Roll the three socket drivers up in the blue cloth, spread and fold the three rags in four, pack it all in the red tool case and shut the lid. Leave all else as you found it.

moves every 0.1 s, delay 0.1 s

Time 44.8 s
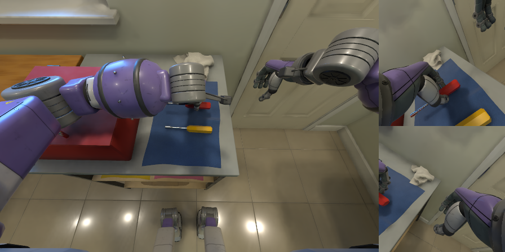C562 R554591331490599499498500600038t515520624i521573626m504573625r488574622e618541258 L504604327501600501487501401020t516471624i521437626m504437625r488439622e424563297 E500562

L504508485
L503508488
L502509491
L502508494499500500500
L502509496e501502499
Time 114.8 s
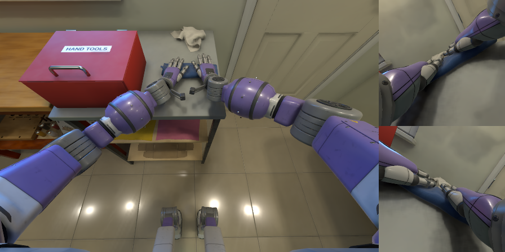C562 R510628383487589544498455589030t556604575i527643597m504654602r482645598e570573291 L484630379517588543489545412029t556396574i527357596m504347602r482356598e427587278 E500562

Rt500499500 L500504502
Rt500500501 Lr501501501
Lr501501500
Rt500501500 Lr501501500
hold
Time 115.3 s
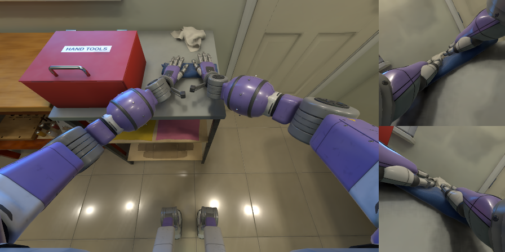C562 R510628385487589544498455589030t556603575i527643597m504654602r482645598e569572292 L485630381517588543489545412029t555396574i527357596m504347602r483355598e428587279 E500562

Lt501500501
Rt500500499
Rt498501500 Li499500501r499500501
Rt499501500
R500498501t498501500 L499500500
